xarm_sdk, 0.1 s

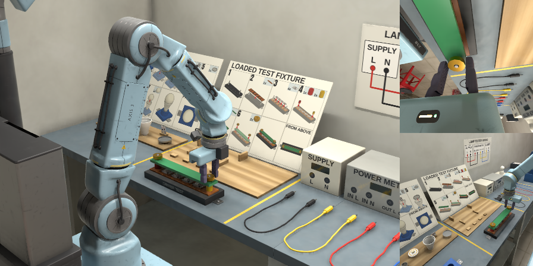R 407 -28 73, 1 0 -100, 100 0 0, 35. Camera -598 -945 736, 67 65 -37, 69 -72 -1
arm.set_servo_cartesian([407.0, -27.9, 73.3, 179.7, -0.1, 89.8])
arm.set_gripper_position(412)

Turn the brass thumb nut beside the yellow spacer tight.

arm.set_servo_cartesian([405.3, -20.4, 73.2, 179.9, 0.1, 116.7])
